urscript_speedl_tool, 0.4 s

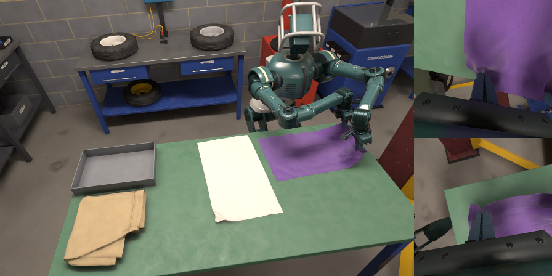R 686 914 1036, 33 94 5, 13 1 -99, 2. L 694 918 875, 31 95 4, -13 0 99, 3. Base. Camera 1823, -3 69 73, 100 5 0

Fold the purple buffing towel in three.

speedl(in_tool([-0.008, -0.002, -0.012, 0.00, 0.12, 0.00]), a=5) # right
rq_move(244) # right
speedl(in_tool([0.008, 0.000, -0.011, 0.01, -0.16, -0.01]), a=5) # left
rq_move(242) # left
set_base([0.000, 0.000, 0.000])
